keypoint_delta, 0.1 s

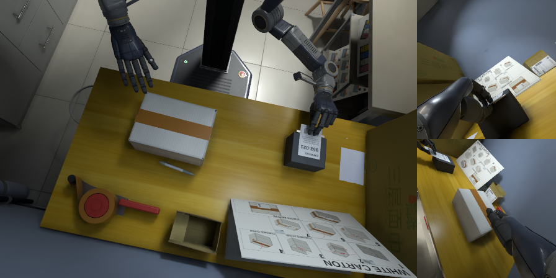R -166 715 457, 2 100 -5, 36 -6 -93, 30, tips 55 104 74, 27 144 96, 4 154 102, -18 144 97, -40 123 85. L 421 817 288, -20 54 -82, 13 84 52, 1, tips 15 -41 123, 24 -56 125, 6 -57 125, -10 -41 62, -21 -40 56. Base. Camera 1645, 7 95 29, 100 -7 0

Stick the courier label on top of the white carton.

R500500500502500495499500504i500500500m500499500r500500500l500500500 L501501504500497499501505503t500496499i499505498m500505498r500500500l500500500 B500500500
